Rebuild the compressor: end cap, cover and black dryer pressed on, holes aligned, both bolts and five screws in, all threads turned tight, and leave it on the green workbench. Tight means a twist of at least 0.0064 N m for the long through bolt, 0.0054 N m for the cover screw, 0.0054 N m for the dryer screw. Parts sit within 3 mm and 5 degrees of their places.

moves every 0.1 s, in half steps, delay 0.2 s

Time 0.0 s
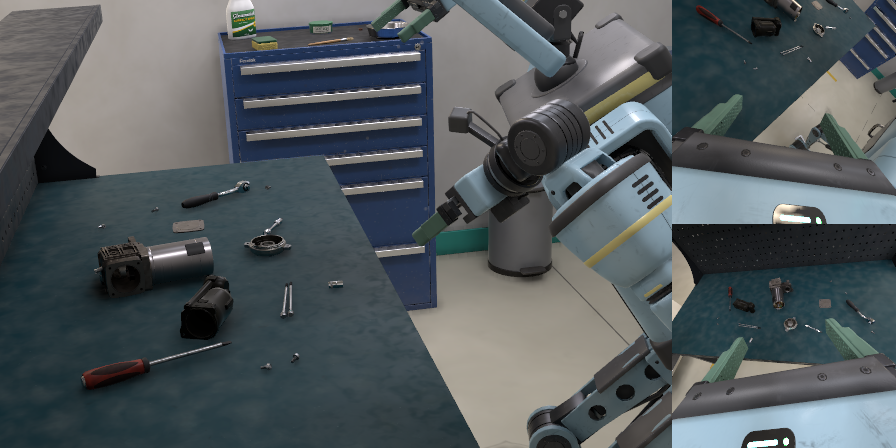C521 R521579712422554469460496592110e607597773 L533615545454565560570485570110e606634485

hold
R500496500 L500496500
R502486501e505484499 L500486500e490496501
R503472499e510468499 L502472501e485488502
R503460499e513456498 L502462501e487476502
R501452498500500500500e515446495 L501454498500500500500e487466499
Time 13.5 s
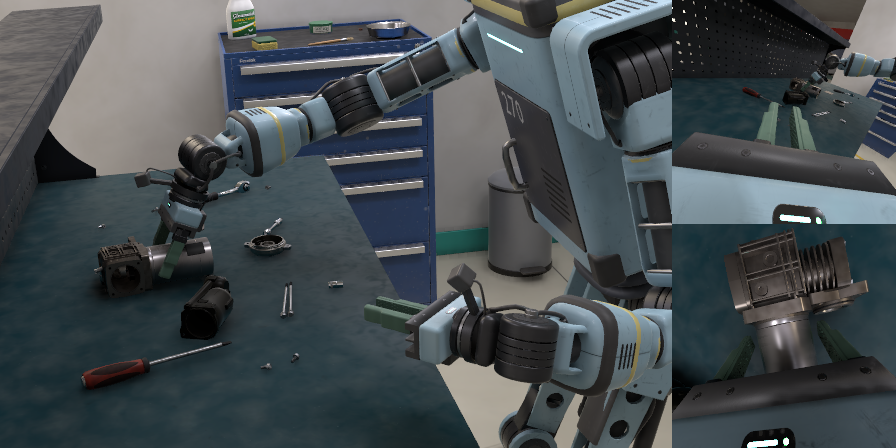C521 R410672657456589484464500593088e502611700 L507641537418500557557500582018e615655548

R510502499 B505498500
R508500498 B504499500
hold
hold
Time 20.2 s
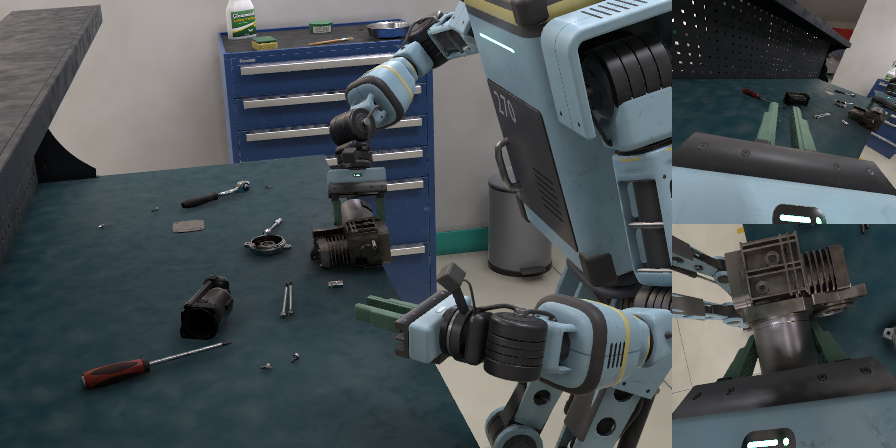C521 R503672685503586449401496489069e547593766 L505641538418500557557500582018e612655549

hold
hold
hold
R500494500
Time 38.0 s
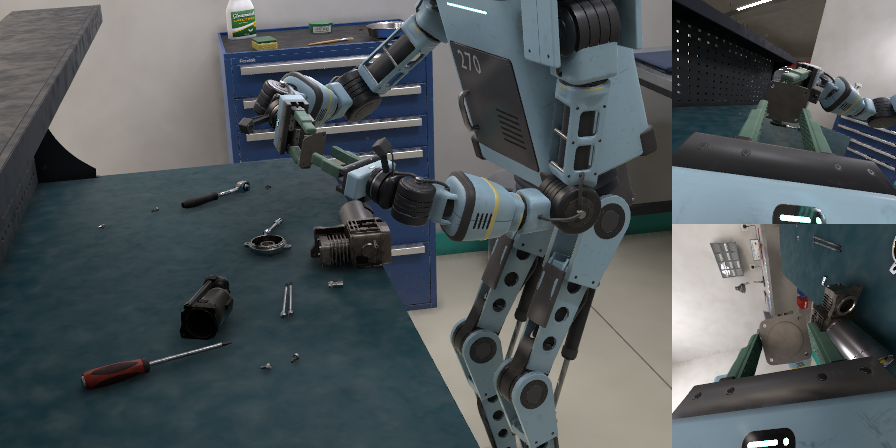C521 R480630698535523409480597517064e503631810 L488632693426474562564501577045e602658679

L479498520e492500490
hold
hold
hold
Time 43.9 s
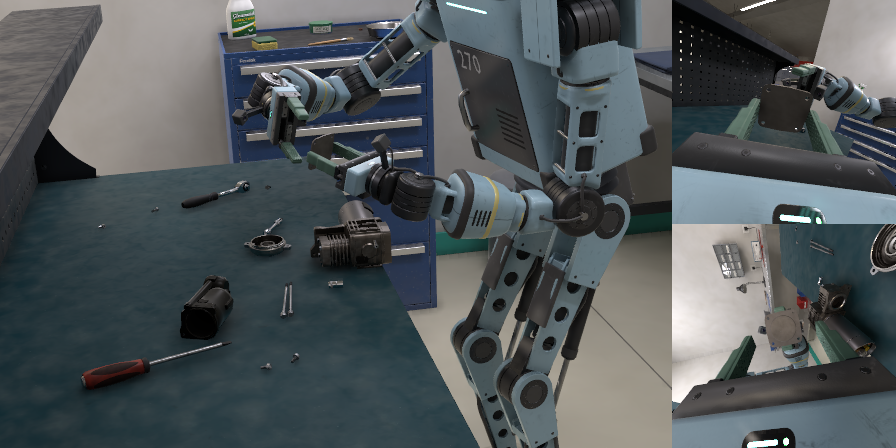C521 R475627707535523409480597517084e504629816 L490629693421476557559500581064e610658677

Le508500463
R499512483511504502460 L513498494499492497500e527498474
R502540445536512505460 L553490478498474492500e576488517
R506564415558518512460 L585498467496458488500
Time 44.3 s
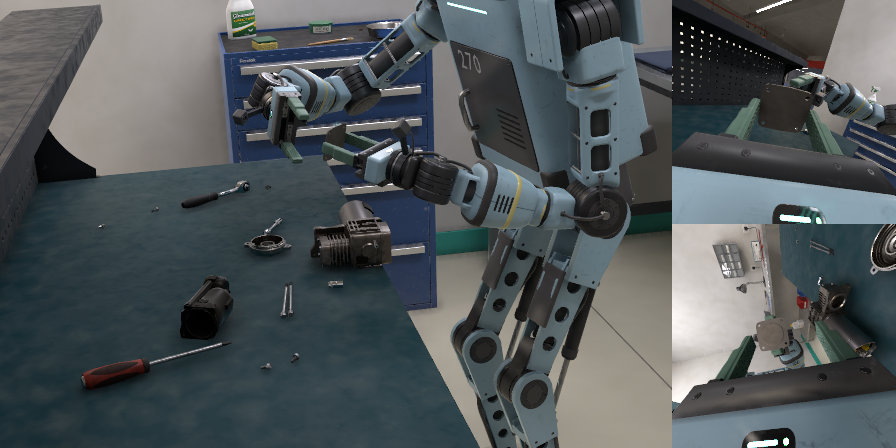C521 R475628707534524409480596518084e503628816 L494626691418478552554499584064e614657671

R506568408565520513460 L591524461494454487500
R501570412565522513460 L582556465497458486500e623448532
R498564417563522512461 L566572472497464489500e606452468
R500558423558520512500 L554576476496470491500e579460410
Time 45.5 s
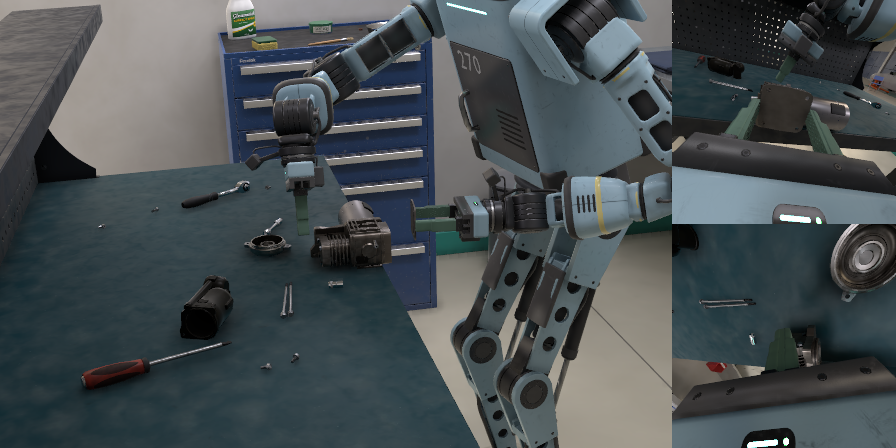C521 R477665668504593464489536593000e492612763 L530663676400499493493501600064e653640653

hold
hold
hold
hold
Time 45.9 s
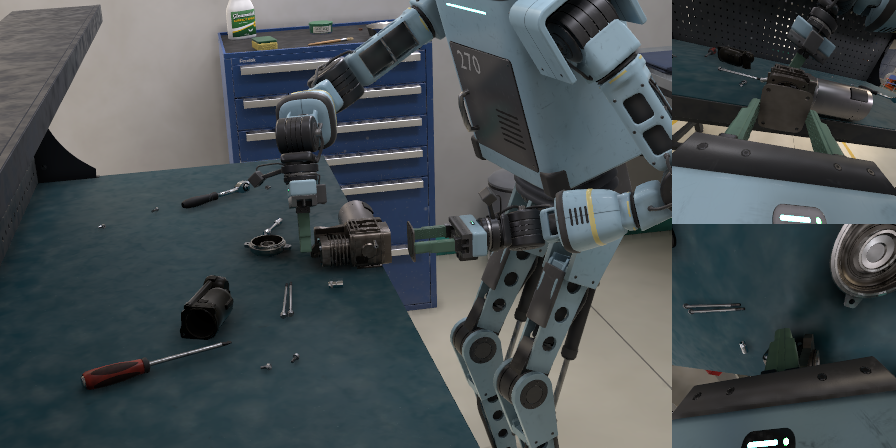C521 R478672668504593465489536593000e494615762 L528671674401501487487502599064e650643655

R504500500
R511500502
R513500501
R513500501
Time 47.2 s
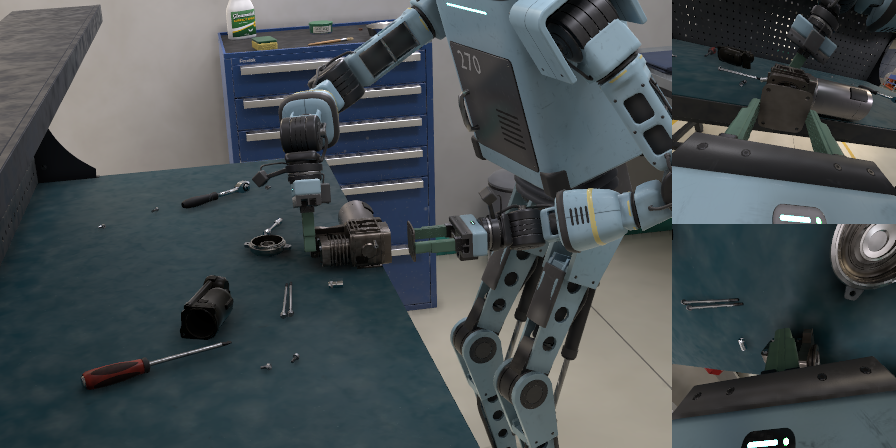C521 R480672669504593464489536593000e494615763 L528670674401501487487502599064e650643655

L467498497504502498500
L469498498504502498500
L482498499
hold
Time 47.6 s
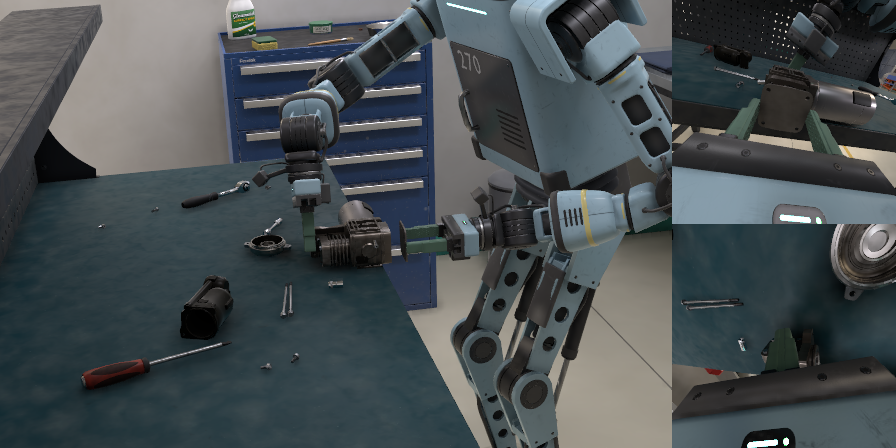C521 R480672669504593465489536593000e494615763 L523670673401502488488500599064e647645657

L500500500
hold
hold
L497500498
L492500498499502497500
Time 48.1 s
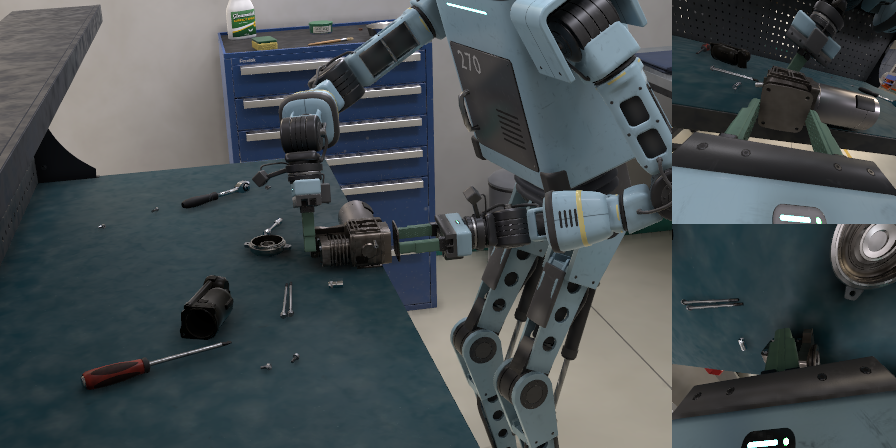C521 R480672669504593464489536593000e494615763 L521670673401502489489500599064e646646658

L491502499
L493500500500500500500
L491500499
L492500498
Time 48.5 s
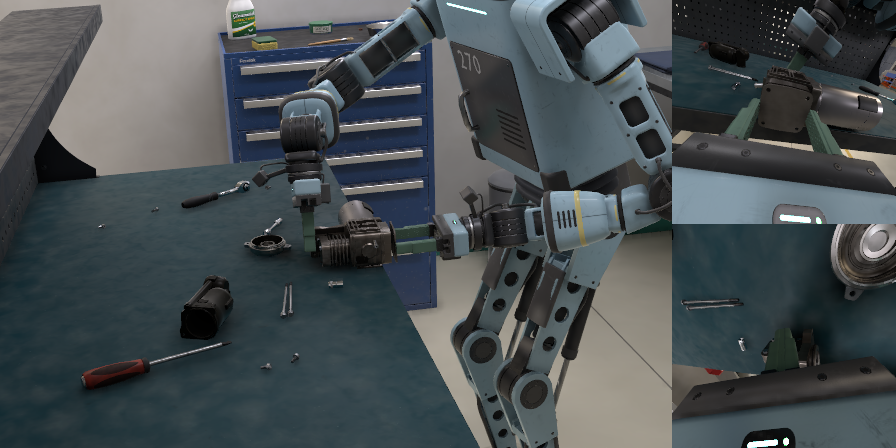C521 R480672669504593464489536593000e494615763 L519670673401503490490500599064e645647659

L492500498
L491500499
L491498499
L500500500
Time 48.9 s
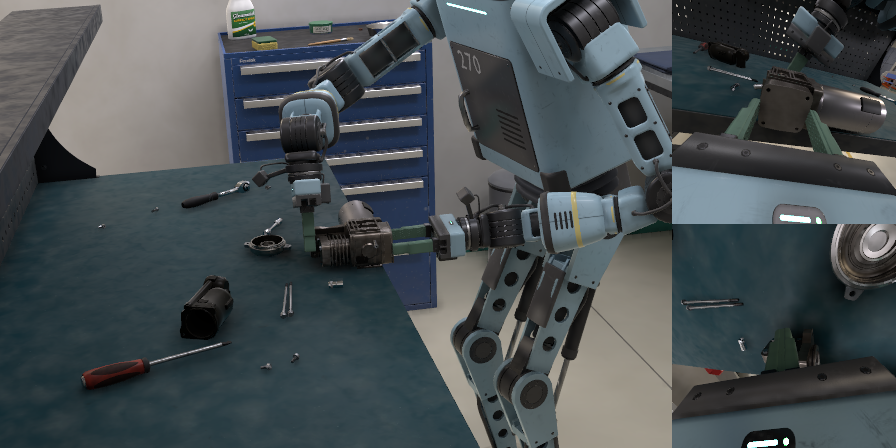C521 R480672669504593465489536593000e494615763 L518670673401503489489500599064e644647659

L502500501
hold
hold
hold
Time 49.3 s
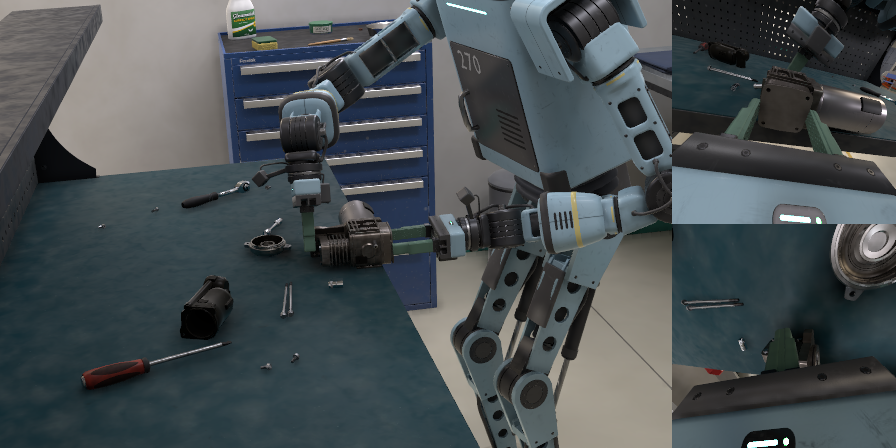C521 R480672669504593464489536593000e494615763 L518670673401503489489500599064e644647659

hold
L497498501
L496498500
L493500500
L491500499
hold
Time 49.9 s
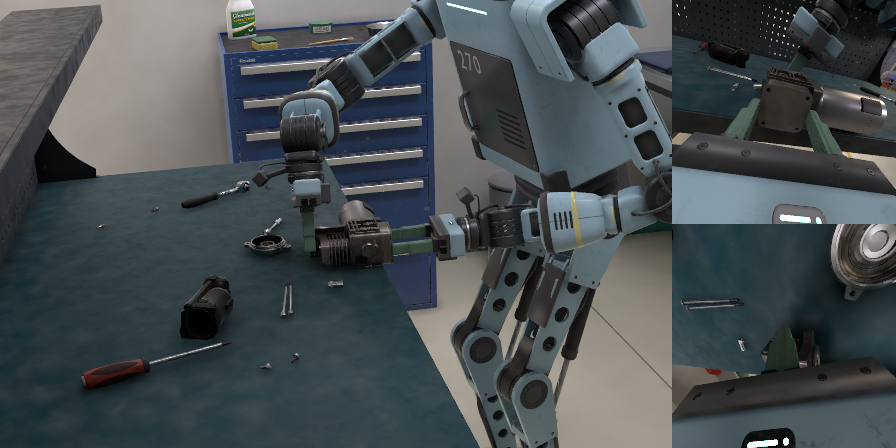C521 R480672669504593465489536593000e494615763 L518670673401503489489500599064e644647660

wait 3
L491498499
L488498500
L487498499
L487500499
L487500499
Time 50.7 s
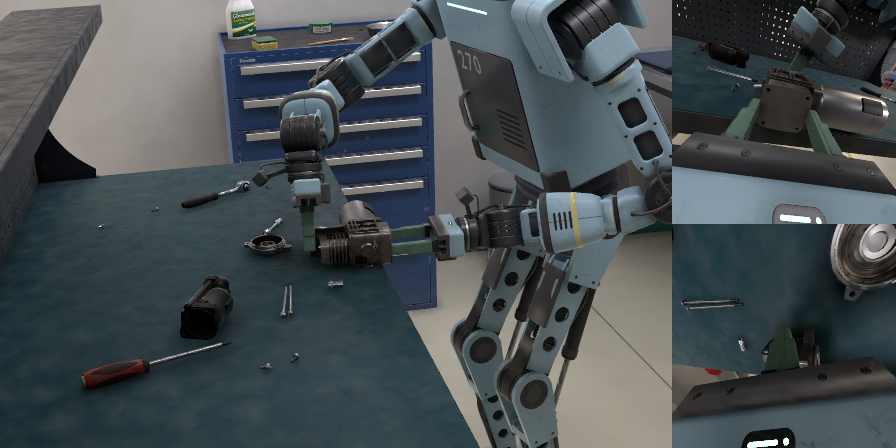C521 R480672669504593465489536593000e494615763 L517670673401503489489500599064e643648660

L486498501
hold
hold
L499500502
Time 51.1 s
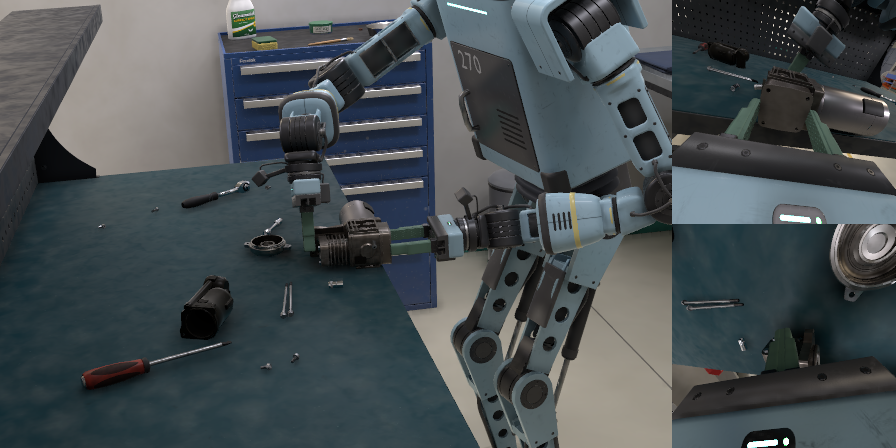C521 R479672669504593465489536593000e494615763 L517670672401503490490500599064e643648660

hold
L503498502
L508498502
hold
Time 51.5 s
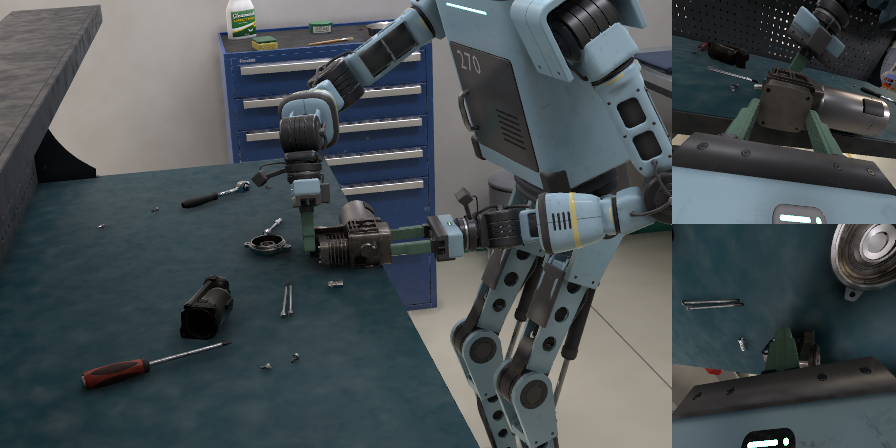C521 R479672669504593464489536593000e494615763 L517670672401503489489500599064e643648659

hold
hold
L502500501500500500500
hold
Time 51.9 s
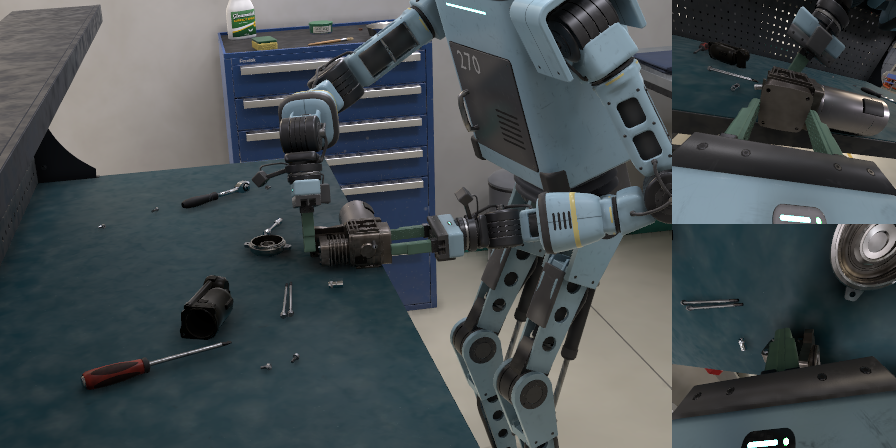C521 R480672668504593465489536593000e494615763 L517670672401503489489500599064e643647660

hold
hold
L500500500
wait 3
L500500500500500500515
hold
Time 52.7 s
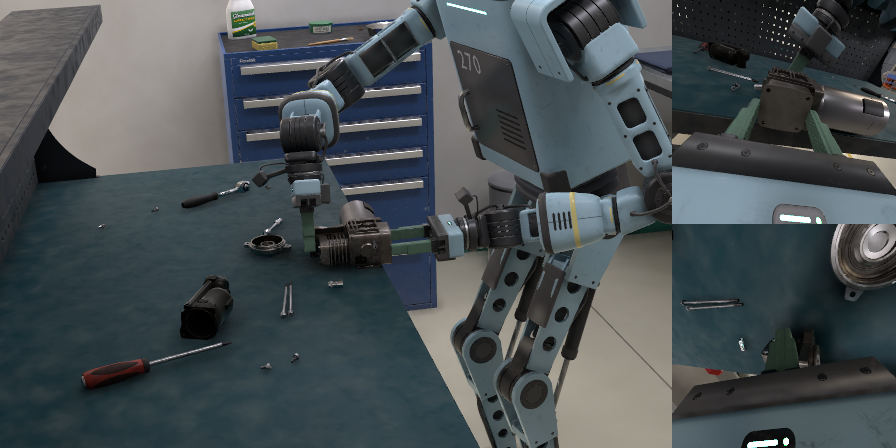C521 R480672668504593464489536593000e494615763 L517670672401503489489500599064e643648660

hold
hold
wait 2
R493474500 L530498504
R486446501500500500540 L555496505500502500460
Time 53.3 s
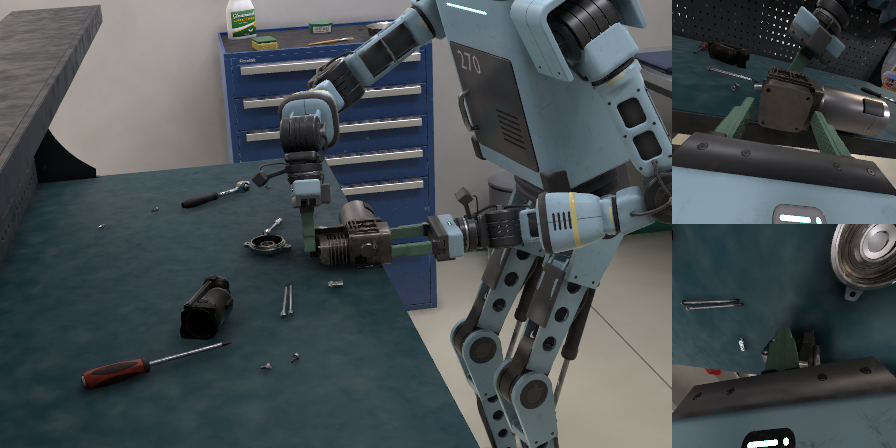C521 R480672669504593465489536593000e494615763 L517670672401503489489500599079e643648660

R483426513502498501500 L549488488500508500460
R487430534503492502500 L529476464499514502460
R480458569505486503500 L507464437499522502460
R474490601507478504500 L491454418501528503500
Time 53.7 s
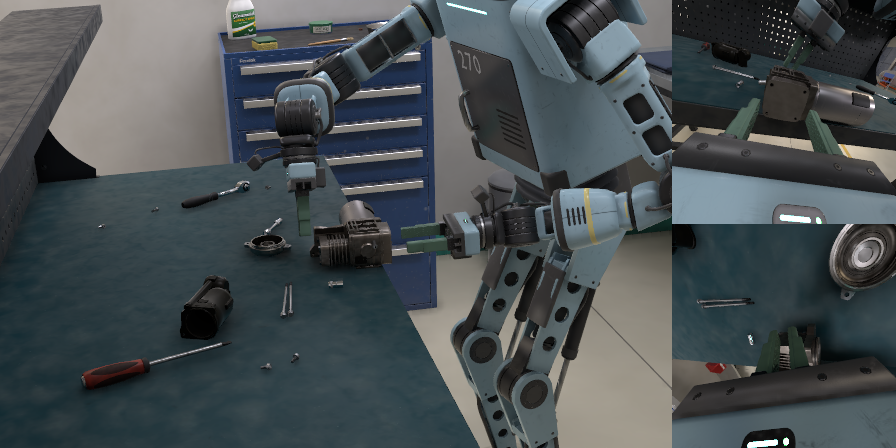C521 R478662670504594465488535593020e491611764 L526669672400503492492500600058e649643653

R475504613509476505500 L485448412501530503500e468422346
R476508611509476505500 L487450416499528502500
R477508609509476505500 L487452416499528502500
R475506613509476505500 L487450413501528503500
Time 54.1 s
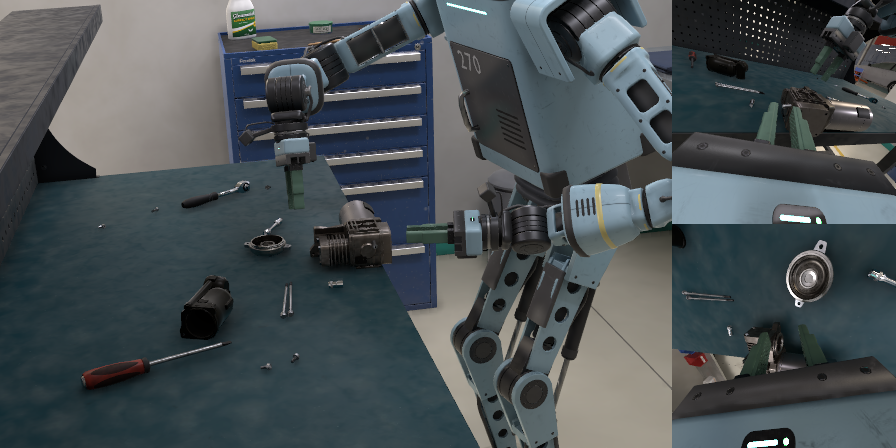C521 R472657692505595471471530591040e485608786 L525659653401502514514500599018e643624616

R473508615509476505500 L489448409501530503500
R472508616509476505500 L490448408501530503500
R473506619510474506500 L494464436500522500500
R473506619510474506500 L499486474
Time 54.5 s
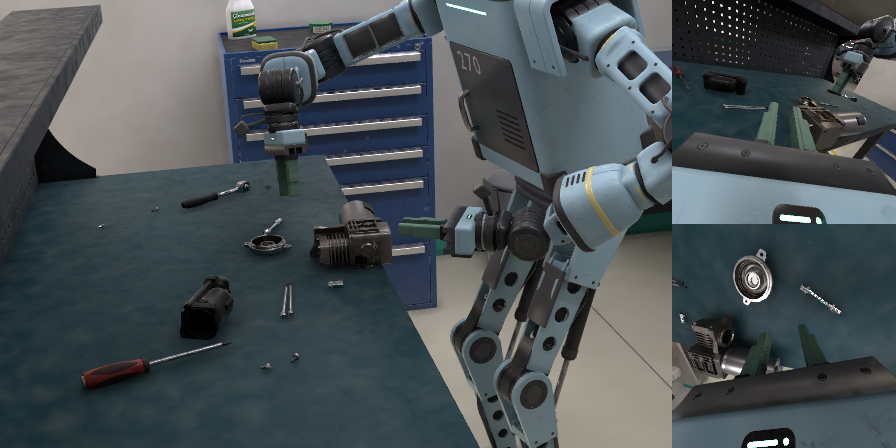C521 R467658717505597477453522586040e485606806 L522648634407500536536500593018e630598595

R473506619509474505500
R473506619509474505500
R471506618508476507500
R471508618508476507500
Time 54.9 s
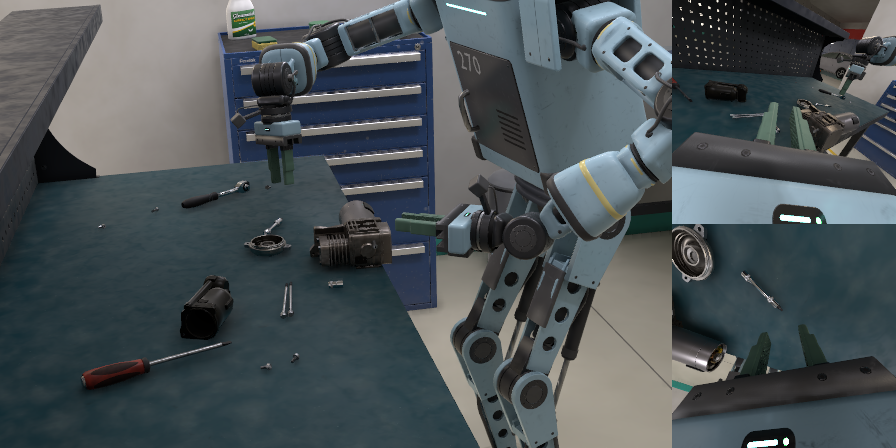C521 R462660744504599485436514576040e490601825 L522645628410500543543500590018e629594594

R471506618510474506500
R473506619510474506500
R473506619509474505500e535468558
R472506616509474505500
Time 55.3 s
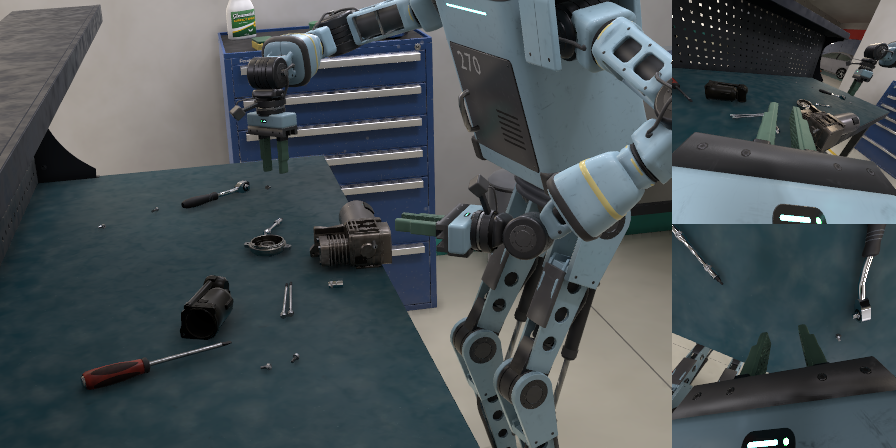C521 R456661770501600492422506563040e498596840 L522645628410500543543500590018e629595594

R480504581507482504500
R492502533
R498500503
hold
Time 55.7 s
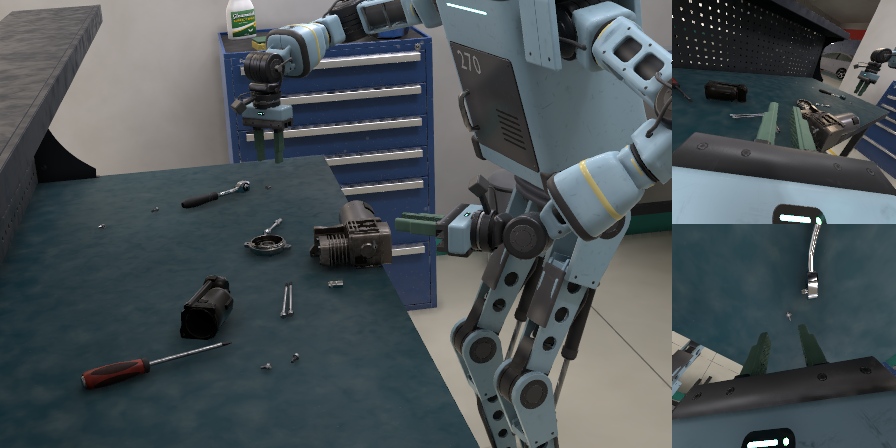C521 R452662791499600497413500550040e503592848 L522645628410500543543500590018e629595594

hold
hold
R498534503499498502478
R496566507499496502500
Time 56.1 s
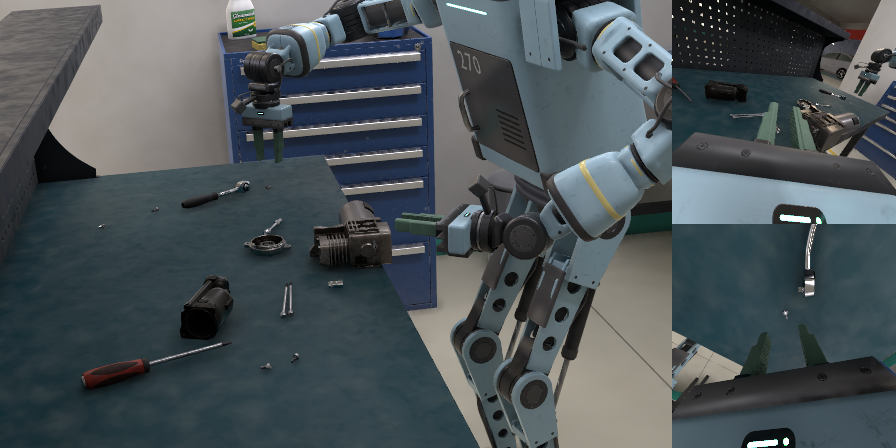C521 R452662791499600497413500550040e503592848 L522645628410500543543500590018e629595594

R498570508500496500500
R498554503
R500530500
R500508500 L500500500
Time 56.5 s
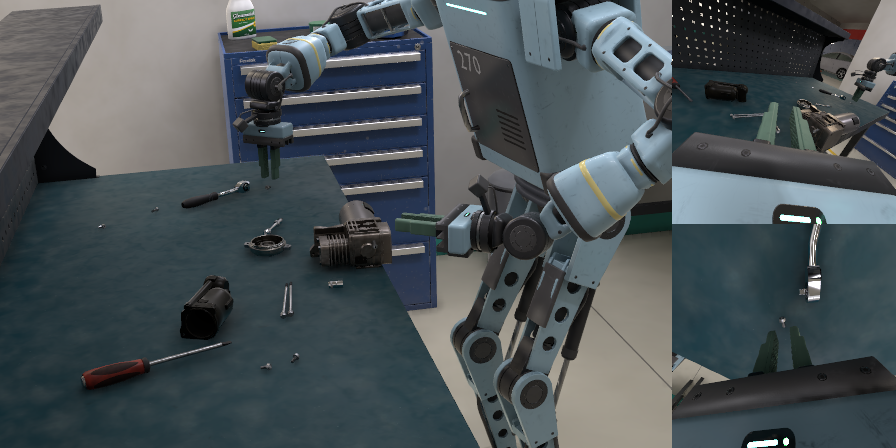C521 R451676792498600497412500548018e503597846 L522645628410500543543500590018e629595594

R500500500
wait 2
R500504500
R500508500
R500508500
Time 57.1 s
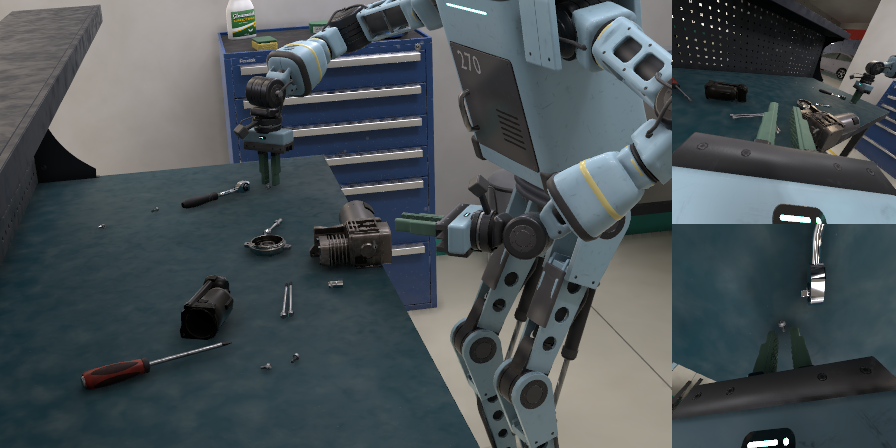C521 R451677792498600497412500548018e503597846 L522645628410500543543500590018e629595594

R500508500
R500508500
R500508500
R500500500
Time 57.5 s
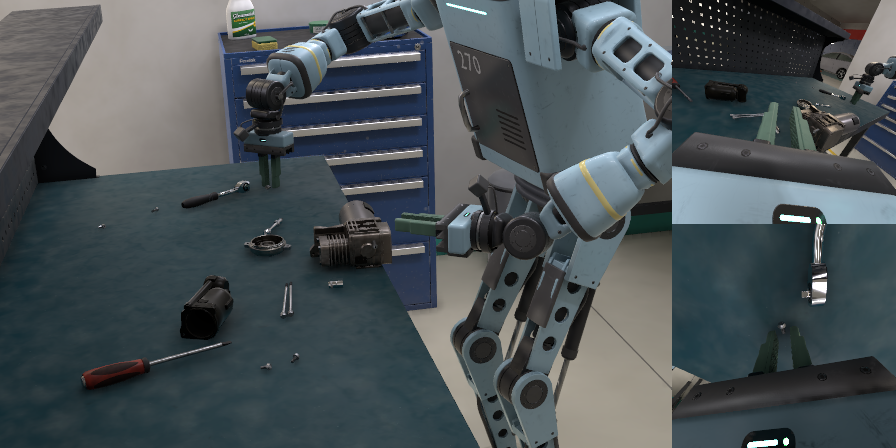C521 R451679792498600497412500548018e503598845 L522645628410500543543500590018e629595594

hold
hold
hold
hold
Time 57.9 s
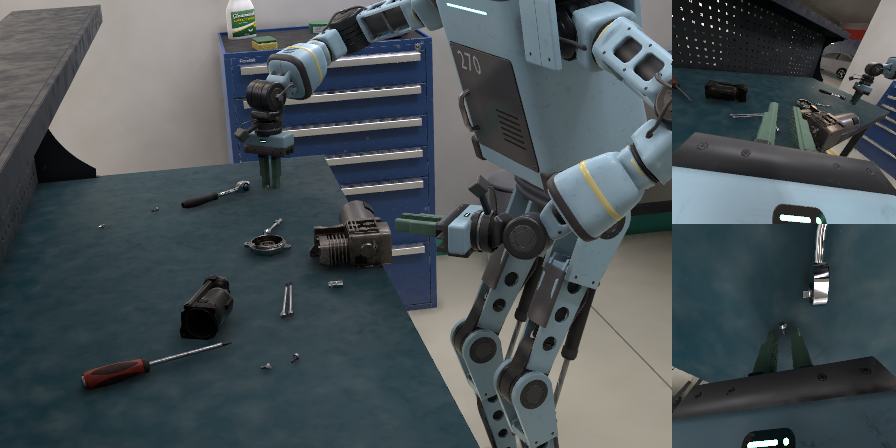C521 R451679792498600497412500548018e503598845 L522645628410500543543500590018e629595594

hold
R499498502500498500500
R498498503
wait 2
R500500500500500500482
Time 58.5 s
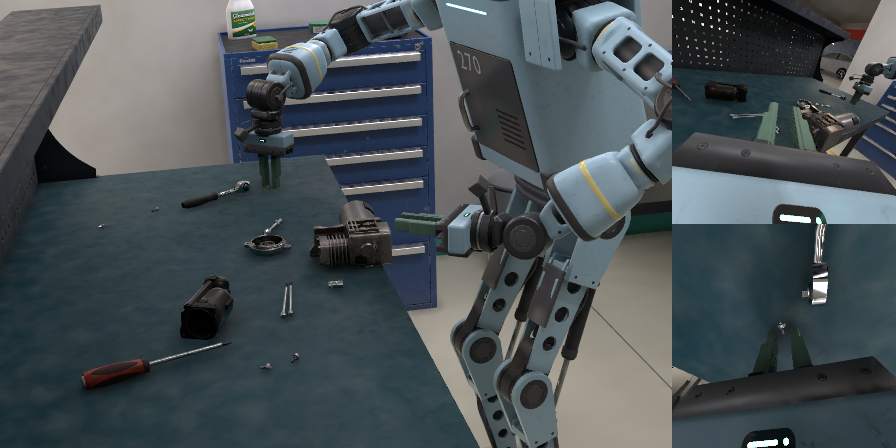C521 R451679793498600497412500547018e503598845 L522645628410500543543500590018e629595594

hold
hold
hold
hold
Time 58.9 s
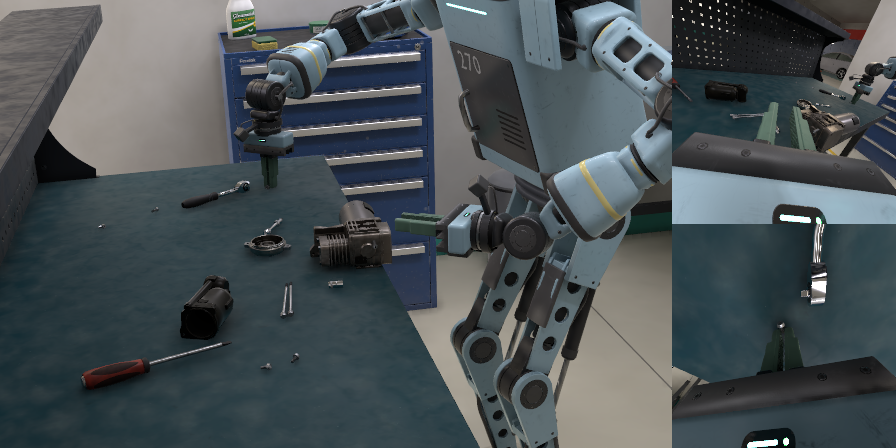C521 R451679793498600497412500547003e503598845 L522645628410500543543500590018e629595594

hold
R502466492500496500500 L482496545
R509434477501490503500 L467494590500498500500
R522436443500474507500 L461492607500496500500
R535456409502458513500 L462492606
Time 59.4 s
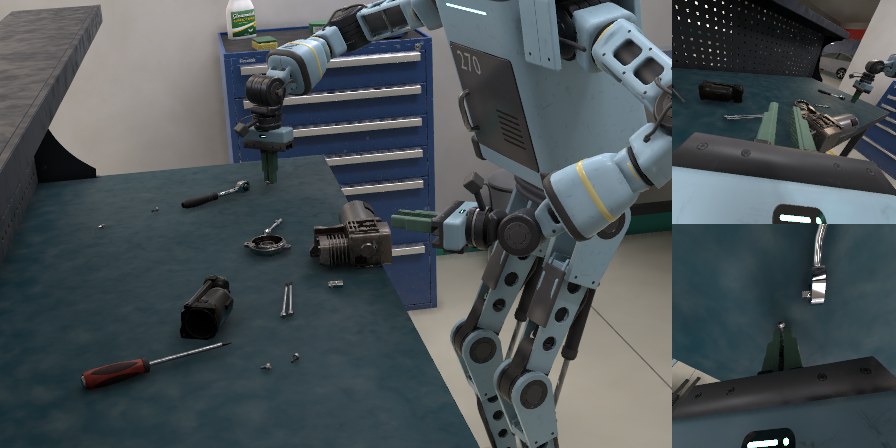C521 R451673791497600497411499545003e503597846 L519644635409500542542500591018e629597595

R541464392502452515500 L462492606501498498500
R543464388501450517500 L462492606
R545466389501450517500 L465492605500498500500
R544468391501450514500e462506442 L465494602500496500500
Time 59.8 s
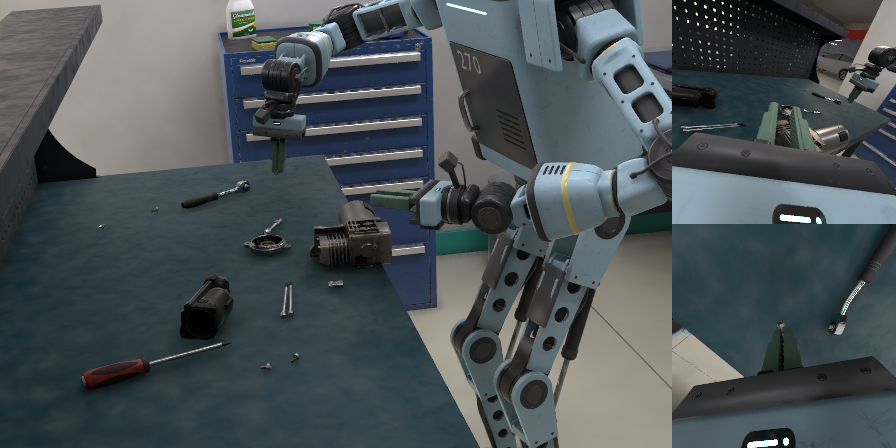C521 R460662768487599496401487511003e498597840 L510642661408500540540500592018e630626611

R544468391501450514500 L465494602e480608654
R545466389501450517500 L464492600500498500500e470578640
R547466386501450517500 L475494565
R545466385501450517500
